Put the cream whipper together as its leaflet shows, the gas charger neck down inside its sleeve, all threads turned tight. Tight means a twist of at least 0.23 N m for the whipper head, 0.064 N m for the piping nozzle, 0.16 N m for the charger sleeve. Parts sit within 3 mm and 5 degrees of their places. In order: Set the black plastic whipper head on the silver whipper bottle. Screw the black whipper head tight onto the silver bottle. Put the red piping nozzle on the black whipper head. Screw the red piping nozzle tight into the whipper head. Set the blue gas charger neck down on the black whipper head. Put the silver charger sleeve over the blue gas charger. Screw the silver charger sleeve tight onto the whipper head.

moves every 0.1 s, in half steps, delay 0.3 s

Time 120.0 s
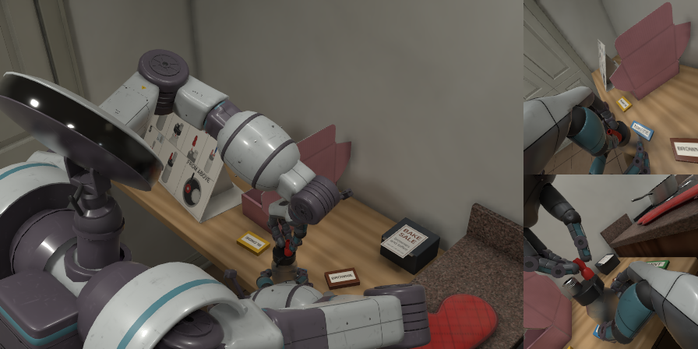C537 R501810542509538592599500490059t522516653i530596655m506596654e552739446 L504779538500600500560500420009t521457653i534427654m509427655e433679569

L497500499500612500500t503471489i498511495m499513494e409460523
L497500499500612500500t503470487i498514494m499515492e398462524
L497500499499612498500m499516492e388466520
L496502498497612499500
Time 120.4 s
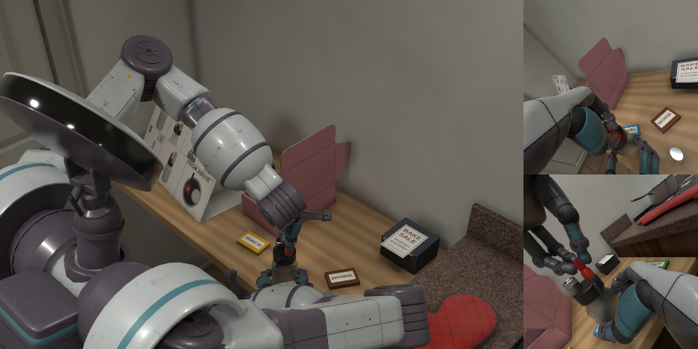C537 R501810541509538592599500490059t522516653i529596655m506596654e552739446 L504779538499600500491500400006t522455653i533429654m508428654e423672572

L497500499497610499500i497512496e395470509
L496500501497606499500t502472488m500514493
L498500501497590499500e452452494
L498502501497570499500
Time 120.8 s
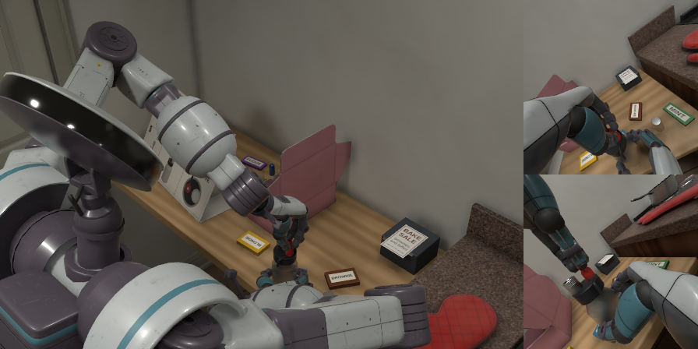C537 R501810541509538592599500490059t523516653i529597655m506596654e552739446 L503779538499600501422500437002t523452652i534431653m507429654e403665575

L500502500497558499500e520436479
L500502500497554499500e529436478
L498502501498544501500e521462485
L499502503498530501500e509490496
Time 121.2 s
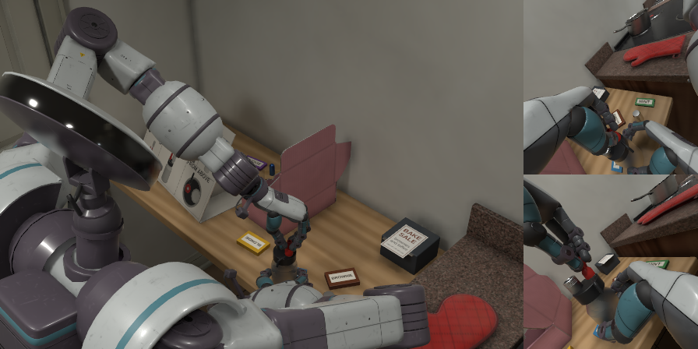C537 R500809541509538592599500490059t523516653i529597655m506596654e552739446 L503779537500600501400500492002t523452652i533430654m507429654e394655574

L499502503498522501500e504498499
L498502501498522501500e504500499
L502502499498522501500e503500501
L503502501498520501500t501475489i498511495m501513494e502512503
